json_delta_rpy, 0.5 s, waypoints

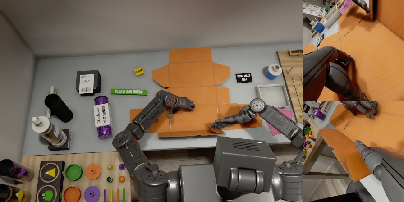R 345 -118 872, -84 50 -23, 53 61 -59, 23, tips 47 87 62, 23 118 84, 4 127 88, -15 120 84, -34 103 72. L 504 56 794, 2 -1 -100, -13 99 -1, 81, tips 12 10 103, 18 -88 105, 3 -90 105, -11 -90 102, -24 -88 86. Base. Camera -39 188 2113, 42 3 -91, -4 -100 -5

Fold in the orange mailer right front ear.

{"right": {"position": {"x": 31.7, "y": -42.1, "z": -12.7}, "rotation": {"roll": 0.0, "pitch": -15.2, "yaw": 2.9}, "thumb": {"thumb_x": 1.0, "thumb_y": -0.1, "thumb_z": 0.3}, "index": {"index_x": -0.4, "index_y": 0.7, "index_z": -0.9}, "middle": {"middle_x": -0.6, "middle_y": 1.3, "middle_z": -2.1}, "ring": {"ring_x": 0.7, "ring_y": -0.3, "ring_z": -0.7}, "little": {"little_x": -0.1, "little_y": 0.0, "little_z": 0.0}}, "left": {"position": {"x": -0.6, "y": 1.4, "z": -15.2}, "rotation": {"roll": 3.2, "pitch": 1.3, "yaw": 0.2}, "thumb": {"thumb_x": 0.1, "thumb_y": -0.5, "thumb_z": 0.9}, "index": {"index_x": 0.0, "index_y": -1.6, "index_z": -0.1}, "middle": {"middle_x": -3.0, "middle_y": -3.0, "middle_z": 2.1}}, "base": {"forward": 0.0, "left": -0.1, "turn_left": 0.0}}
